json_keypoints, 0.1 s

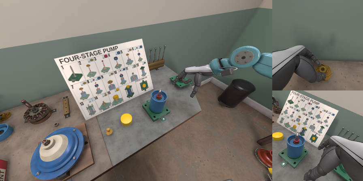R 477 -301 141, -14 31 -94, 91 42 0, 60, tips 16 -4 125, 15 98 126, 6 44 74. L 578 606 35, 37 -33 -87, -67 -74 0, 18, tips 15 -23 124, 16 -70 125, 6 -43 74. Base. Camera 181 -16 481, 68 -14 -72, -20 -98 0
{"right": {"points": [494.3, -338.0, 253.9, 441.0, -317.6, 141.1, 513.1, -284.0, 141.1], "thumb": [15.6, -3.7, 124.6], "index": [14.8, 98.0, 125.5], "middle": [6.3, 43.8, 73.9]}, "left": {"points": [532.8, 646.6, 138.8, 564.8, 592.4, 34.9, 590.2, 620.6, 34.9], "thumb": [15.1, -23.5, 124.5], "index": [15.6, -69.5, 125.1], "middle": [5.7, -43.1, 74.2]}, "base": [0.0, 0.0, 0.000]}

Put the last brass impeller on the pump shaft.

{"right": {"points": [494.4, -338.0, 253.6, 441.2, -317.6, 140.8, 513.0, -284.0, 140.8], "thumb": [15.7, -3.6, 124.7], "index": [14.7, 98.1, 126.0], "middle": [6.3, 43.3, 73.5]}, "left": {"points": [537.1, 642.6, 129.8, 569.2, 588.5, 25.8, 594.5, 616.7, 25.9], "thumb": [15.0, -23.5, 123.9], "index": [15.4, -69.6, 125.1], "middle": [5.6, -43.1, 74.3]}}
